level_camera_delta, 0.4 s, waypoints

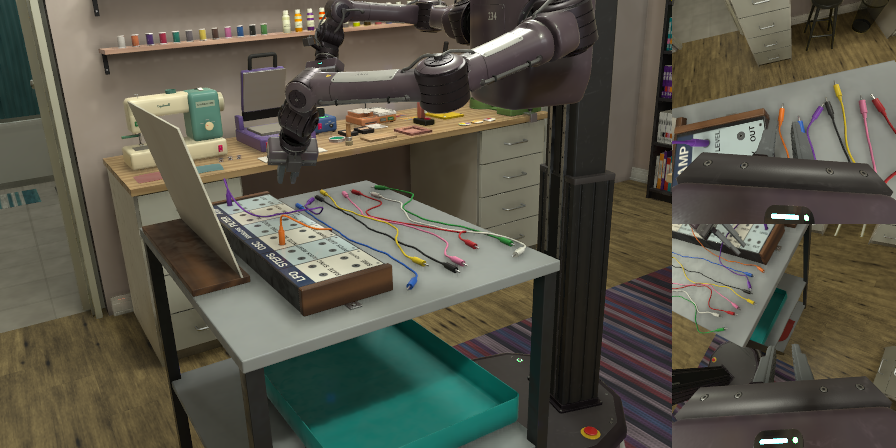R -68 285 1871, -21 83 -52, -84 11 53, 22. L -143 402 1485, -24 78 58, 97 14 22, 20. Base. Camera 491, -2 33 94, 100 6 0

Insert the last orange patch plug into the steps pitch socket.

R500500500500500500500 L480559536500506500500
